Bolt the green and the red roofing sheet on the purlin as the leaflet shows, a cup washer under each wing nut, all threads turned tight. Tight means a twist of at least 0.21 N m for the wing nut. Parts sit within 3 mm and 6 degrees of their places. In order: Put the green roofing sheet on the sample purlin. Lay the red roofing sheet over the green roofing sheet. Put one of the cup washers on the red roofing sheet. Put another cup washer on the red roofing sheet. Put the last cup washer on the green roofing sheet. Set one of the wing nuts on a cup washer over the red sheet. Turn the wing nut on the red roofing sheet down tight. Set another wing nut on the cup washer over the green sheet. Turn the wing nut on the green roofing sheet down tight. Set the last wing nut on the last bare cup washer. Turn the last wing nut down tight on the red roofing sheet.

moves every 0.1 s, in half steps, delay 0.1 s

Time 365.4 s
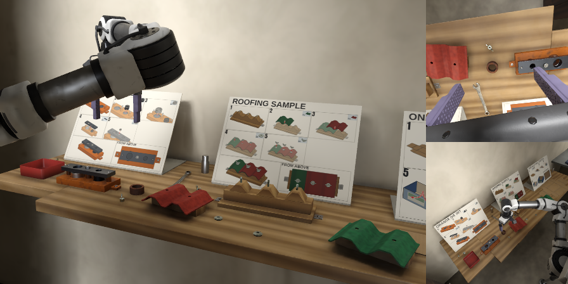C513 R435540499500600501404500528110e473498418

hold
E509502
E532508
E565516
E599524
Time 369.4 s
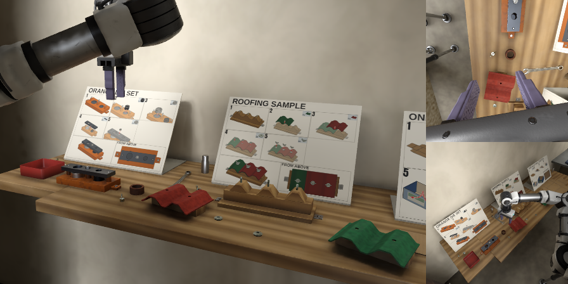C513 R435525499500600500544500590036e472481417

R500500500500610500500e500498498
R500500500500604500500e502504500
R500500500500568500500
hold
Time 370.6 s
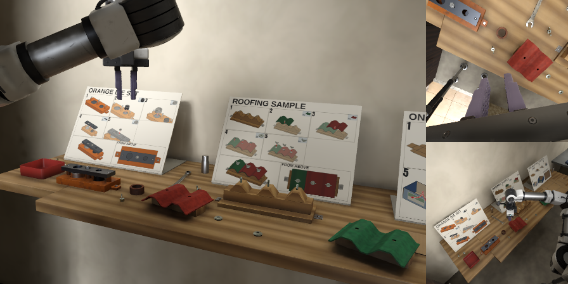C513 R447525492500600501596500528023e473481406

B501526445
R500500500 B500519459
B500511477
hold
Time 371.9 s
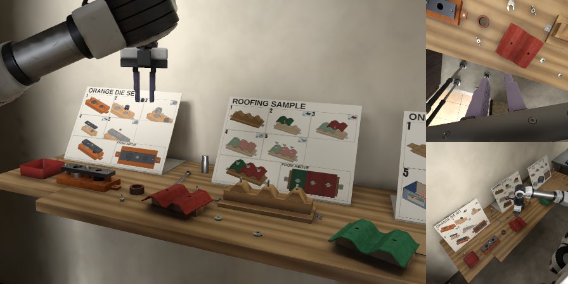C513 R457525484500600500599500516023e472481396

E393459
E410465
E441478
hold
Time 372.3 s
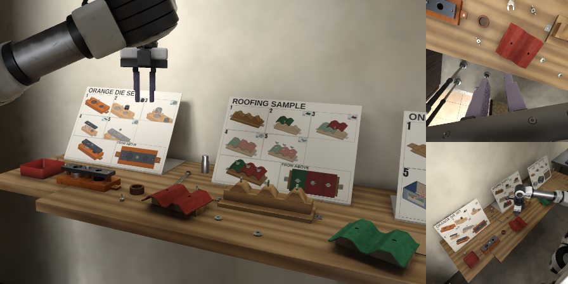C513 R457525484500600500599500516023e472481396

hold
hold
hold
hold
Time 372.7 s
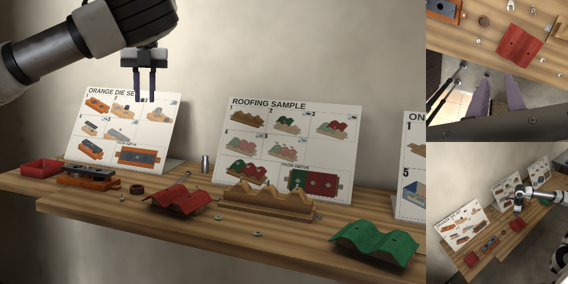C513 R457525484500600500599500516023e472481396

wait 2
R499502498500502503500
R496506498499508508500
R495514497499516514500e501504492
R492520497498526523500e501504486
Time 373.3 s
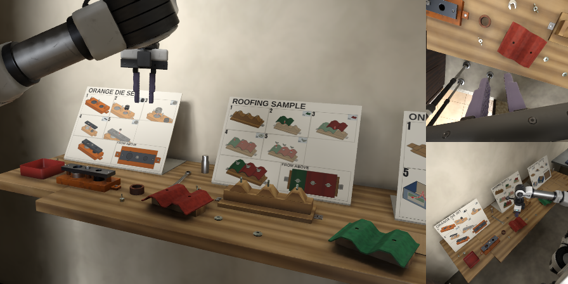C513 R456526484495600500599505510023e472481395

R488522495498536531500e503510482
R486524496497546539500e504516478
R486522499494556548500e505518472
R489518502492566555500e504518470
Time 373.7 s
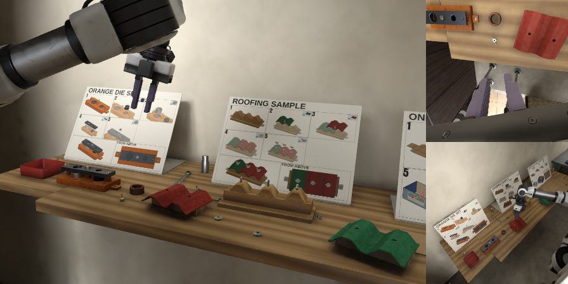C513 R453531484468595504592532478023e472484391

R494514508489574560500e503522463
R505506515485582566500e503526461
R523498520482588574500e502528456
R545494524479594579500e499530453
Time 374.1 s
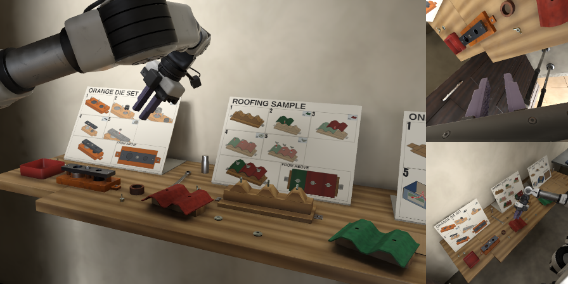C513 R454533486435572525540561431023e473489383

R570492526474598586500e498532452
R598492524472600590500e496532453
R627496515471600594500e492532448
R652508501472600601500e491532450
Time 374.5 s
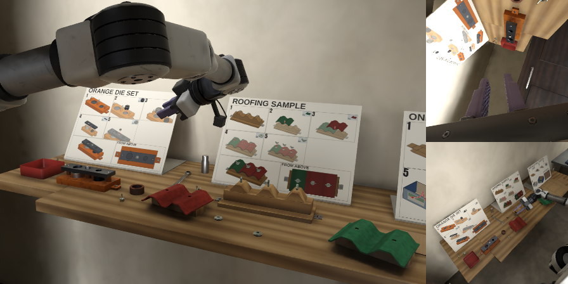C513 R474532491433535566447540425023e472495373

R673522480475598606500e487534445
R687538457480594605500e485536447
R692554431485590605500e484532451
R688568406490588604500e482528452
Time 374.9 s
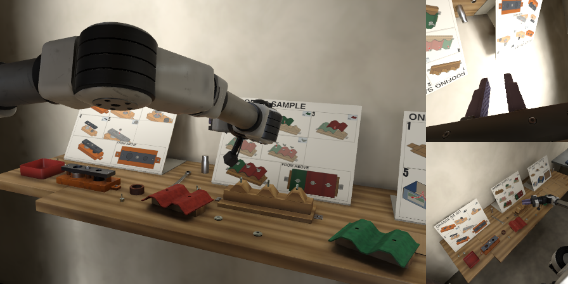C513 R518541479483508598409460487023e469502362

R677580384496584599500e481526453
R658588371502578594500e482528458
R635594362508572586500e479524460
R612594361510566576500e479524463
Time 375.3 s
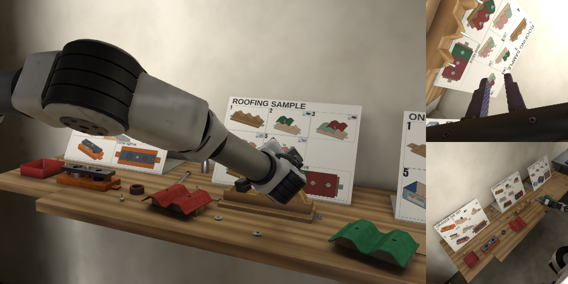C513 R547557455527510596451416522023e466508354

R589590365511560567500e480520467
R567578376512552556500e485518473
R549568391511544546500e486514478
R533554413510536536500e487508482
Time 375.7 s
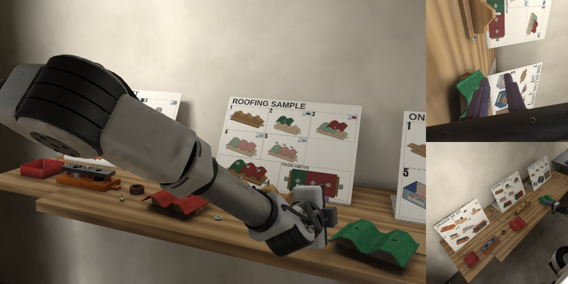C513 R562574428555520581501403523023e462511348

R522540436508526525500e494508490
R513522463503516513500
R505510485
hold
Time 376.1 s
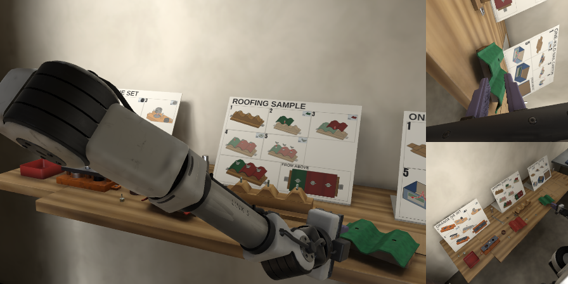C513 R565580419563524574515403519023e461513346

R498500501500500500500
hold
R501500502
R506508510e503516503
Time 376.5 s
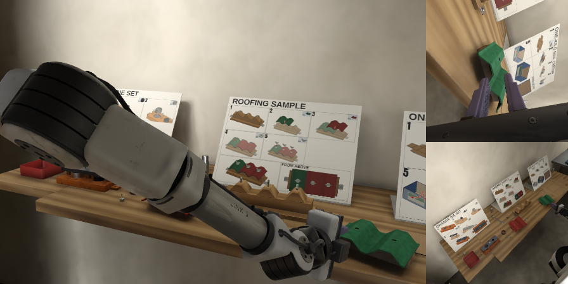C513 R565580419563524574516403518023e461513346

R514518522e507534508
R518524530500502500500
R522522531
R521518530
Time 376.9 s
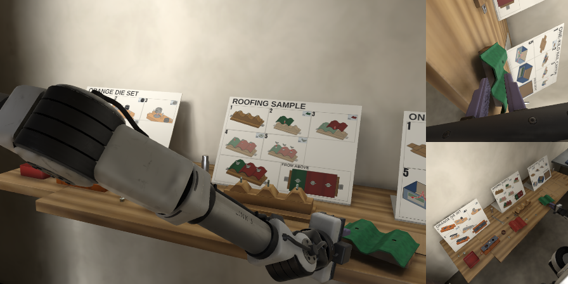C513 R569584424564524573516403518023e463520349

R524508527
R524502527
R522500526
R514500517
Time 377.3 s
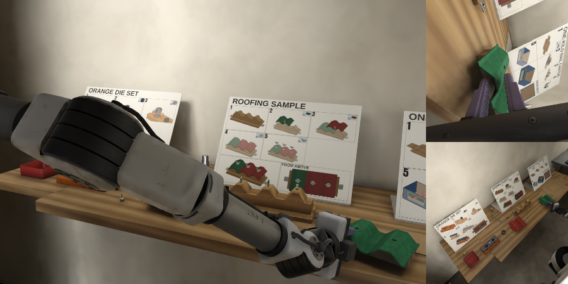C513 R574585430564524573516403518023e467522356

R507500508
hold
R500500500501500502477
hold
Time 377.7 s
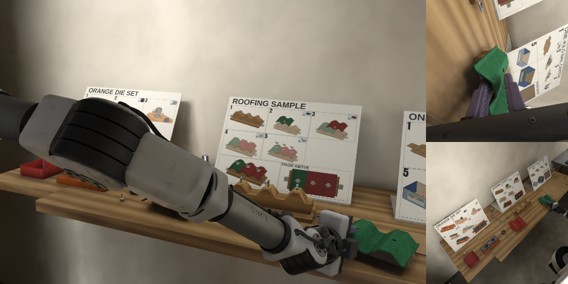C513 R574585431564524573516403518023e468522357

R500500500500500500500
hold
hold
hold
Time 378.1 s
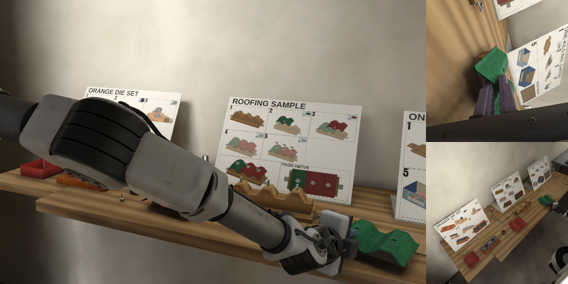C513 R575584431564523574515403517006e468522357

hold
hold
R499472498505500496500
R500436500511500491500
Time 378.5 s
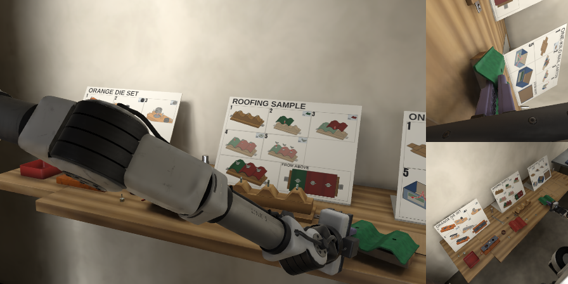C513 R575582432564520574513402515002e467523355

R501422502512502492500
R505422509509500495500
R505438512e502462499
R504452510e500466500
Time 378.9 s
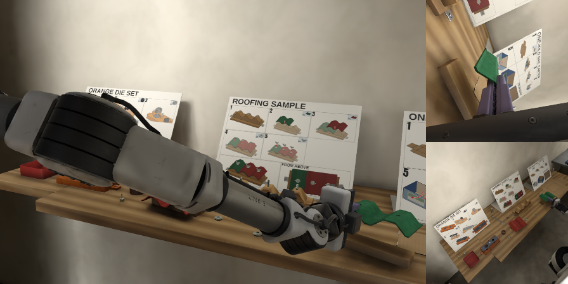C513 R575567433565513575509401509002e465518352

R501474507e501482502
hold
hold
hold
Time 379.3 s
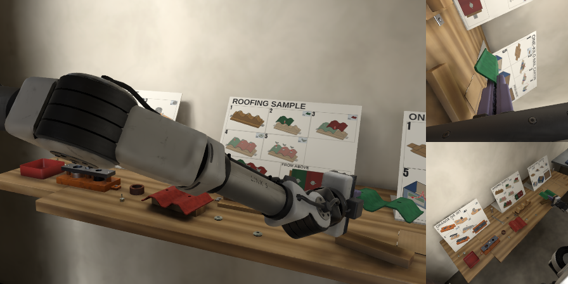C513 R575563434565513575509401509002e465515353

hold
R492500512500498497500
R473500539500494497500
R444500575503488497500
R414498609505480496500
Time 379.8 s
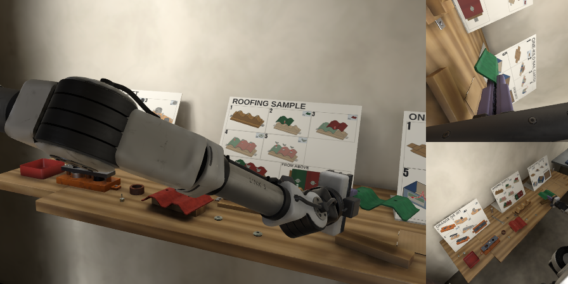C513 R572564439563512577507401509002e465518352

R387498627505476496500e519460531
R366500632503474497500e523436538
R355500623500476497500e516454531
R350506608502478499500e511476525
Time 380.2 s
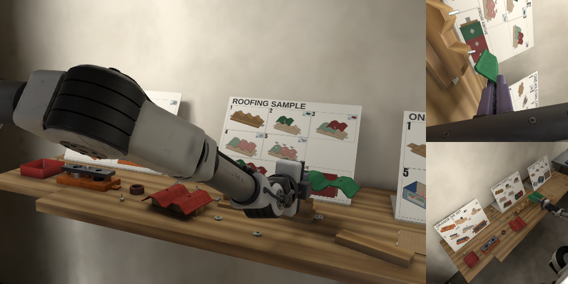C513 R547564466549508587504400508002e467511357

R362502588500482500500e510474523
R385504563498484501500e507482518
R419502541498488501500e505488512
R456502520e502496506
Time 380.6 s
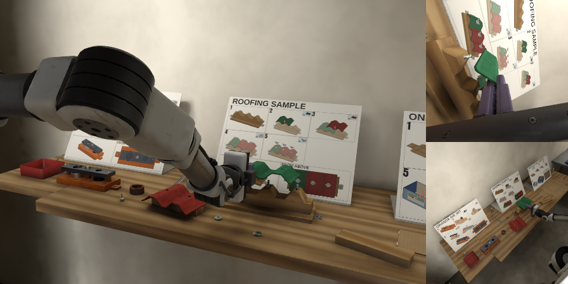C513 R519565483538509592503400508002e469507360

R484502509e501502502
hold
hold
hold
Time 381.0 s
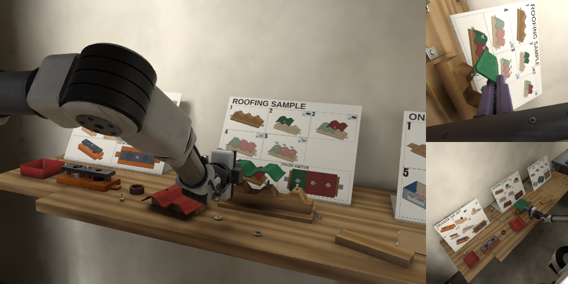C513 R517565484537509593503400508002e469507360

hold
R500504500
R501510502499500498500
R501512502
R501512502
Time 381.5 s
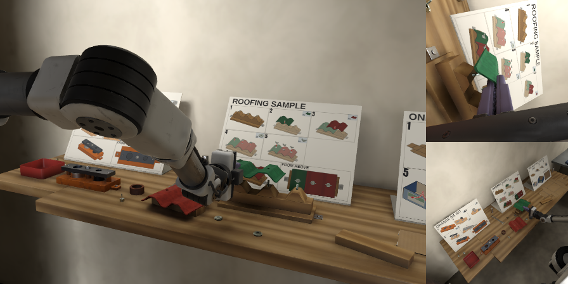C513 R517566485537509592503400509002e470509361

R503510500
R504510502500498500500
R503512503
R500512503
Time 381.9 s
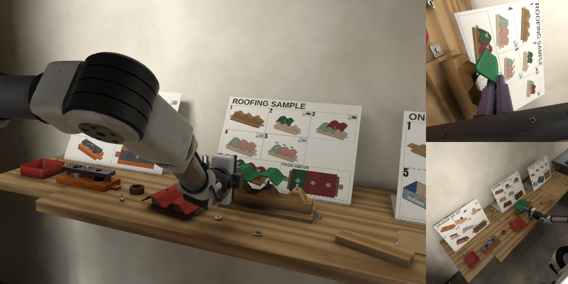C513 R517569485536510593503400509002e470511362

R501512502
R503510500
R501510502499500498500
R501510502
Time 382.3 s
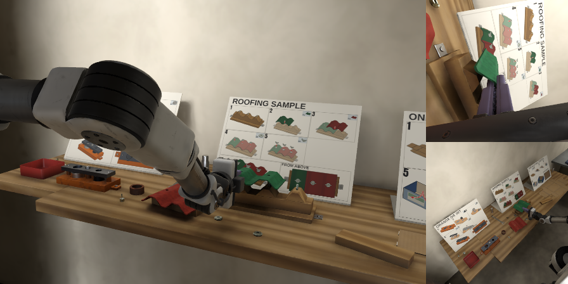C513 R518571485536510593503400509002e470513362

R500512500e502504506
R500512500e502506506
R498512501e501506502
R500510500e501510502
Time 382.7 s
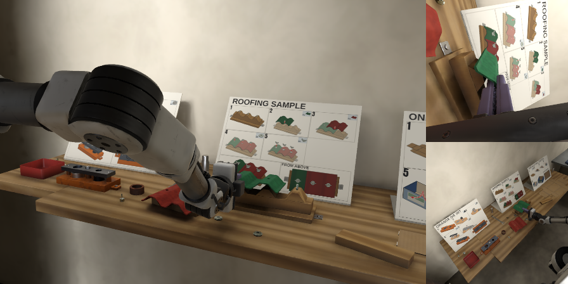C513 R518574485536510593502401510002e471514363

R500512500e505508503
R500514500
R502510499
R502510499
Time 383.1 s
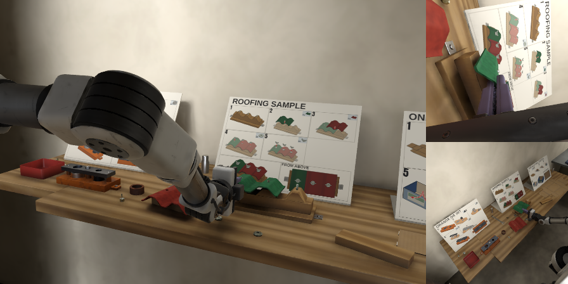C513 R518576485536510593502401510002e471516363

R500510500
R500512500
R500514500
R500500500500500500500
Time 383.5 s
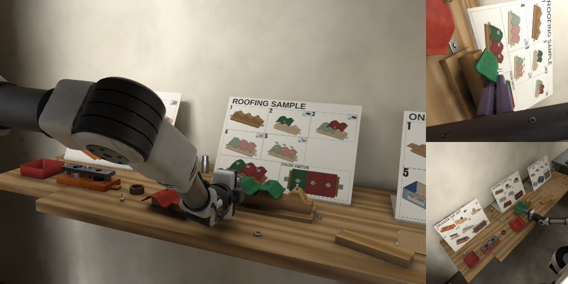C513 R518578485536508593502400508002e471518364

hold
R500498500496500501500
hold
hold
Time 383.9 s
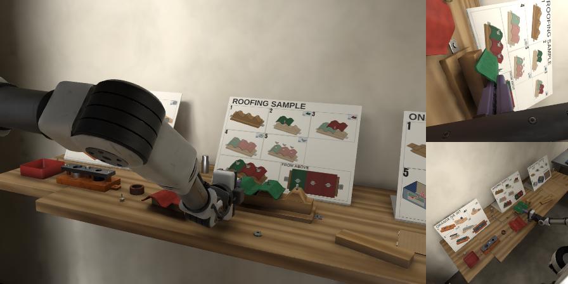C513 R518578485536509593502400509002e471517363

hold
R500502500500500500524
hold
hold
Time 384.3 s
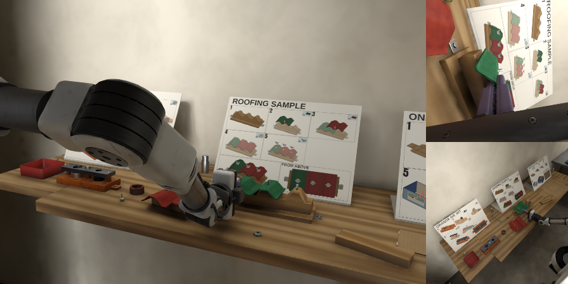C513 R518578485536509593502400509002e471518363

hold
R500500500
hold
R500498497
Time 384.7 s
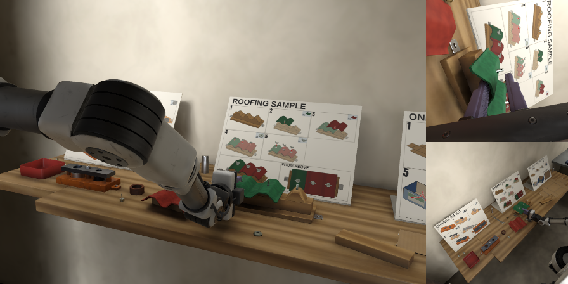C513 R518578485536509593502400509026e471517363

R488496468
R471490430e464494431
R457486410498502501500
R445488412497504503497
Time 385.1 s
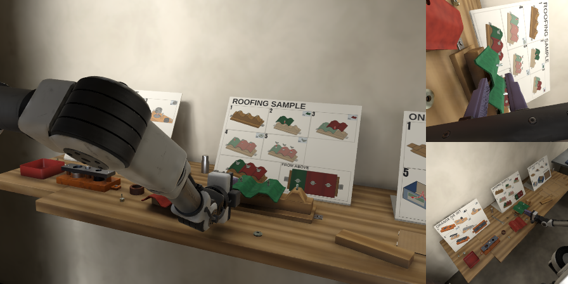C513 R513576473537510592502401510026e465516352

R435494422495506504500
R426500430494508502500e443476431
R417508447493512504500e454482450
R409518468491514505500e471486470
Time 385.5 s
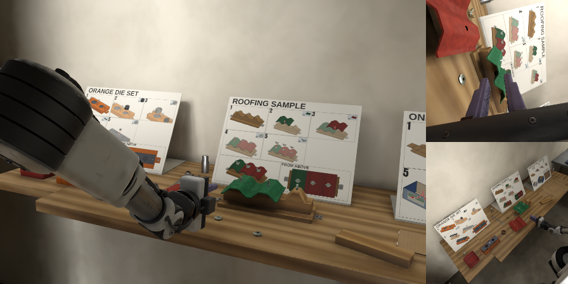C513 R497576458543515589506401514023e453511338

R404528490491516508500e496494495
R409534505490516506500e512514511
R424532510491512505500e508538506
R442528513493508504500e504548502
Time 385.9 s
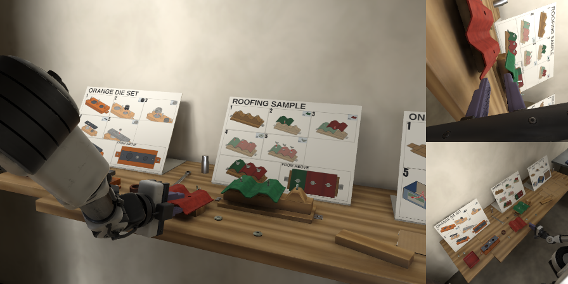C513 R477583458552523582512403520023e453514337

R465518509e504530502
Re505508506
hold
hold
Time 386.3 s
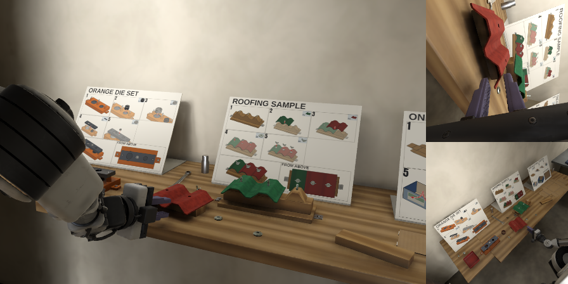C513 R474585459553525581513403521023e454518338

R510506518501500502500
R522508534501502502500
R526510539
R524506534500502500500
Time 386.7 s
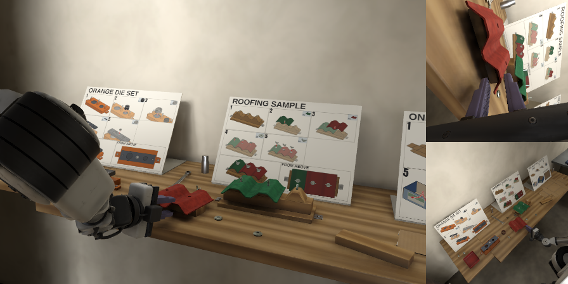C513 R478586465553525581514403520023e458521343

R523502533
R521502530
R513500521
R504500507
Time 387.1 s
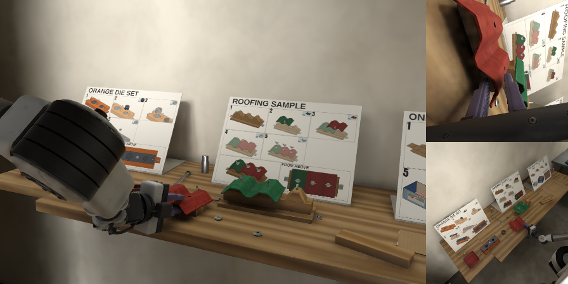C513 R482586471553524581514403520023e462522348

hold
R500500497500500500477
R500500500
hold
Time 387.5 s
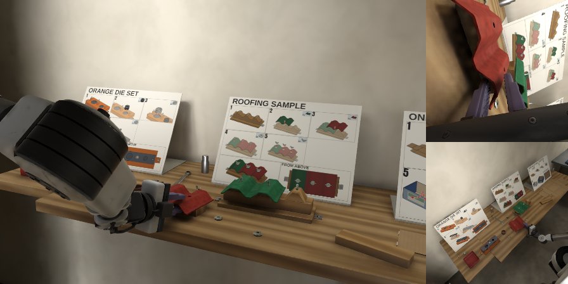C513 R482586471553524581514403520017e462522348

hold
hold
hold
hold
